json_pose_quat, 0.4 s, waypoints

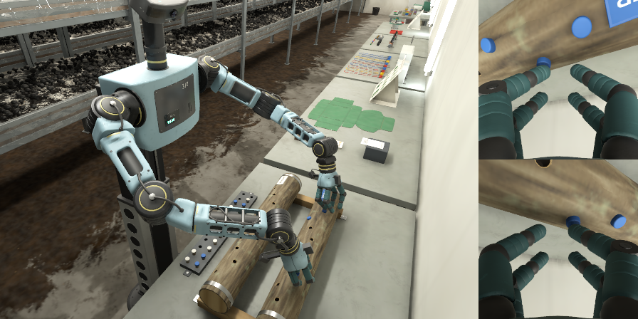R 642 -151 151, 35 25 -90, -47 88 7, 22, tips 18 -20 131, 19 18 129, -19 20 131, -19 -20 131. L 641 174 150, 35 -24 -91, 47 88 -6, 20, tips 19 20 131, 19 -16 128, -19 -20 131, -19 20 131. Base. Camera 720 -733 898, -38 74 -55, 88 47 3
{"right": {"position": [0.642, -0.151, 0.151], "rotation": [0.203, -0.229, 0.948, 0.084], "gripper": 0.022, "thumb": [0.018, -0.020, 0.131], "index": [0.019, 0.018, 0.129], "middle": [-0.019, 0.020, 0.131], "ring": [-0.019, -0.020, 0.131]}, "left": {"position": [0.641, 0.174, 0.150], "rotation": [0.202, 0.230, 0.949, -0.080], "gripper": 0.020, "thumb": [0.019, 0.020, 0.131], "index": [0.019, -0.016, 0.128], "middle": [-0.019, -0.020, 0.131], "ring": [-0.019, 0.020, 0.131]}, "base": [0.000, 0.000, 0.000]}

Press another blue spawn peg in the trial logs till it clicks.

{"right": {"position": [0.631, -0.152, 0.161], "rotation": [0.202, -0.233, 0.948, 0.076], "gripper": 0.026, "index": [0.019, 0.022, 0.133], "ring": [-0.019, -0.019, 0.131]}, "left": {"position": [0.630, 0.174, 0.160], "rotation": [0.200, 0.233, 0.949, -0.074], "gripper": 0.031, "thumb": [0.019, 0.021, 0.131], "index": [0.019, -0.027, 0.134]}}
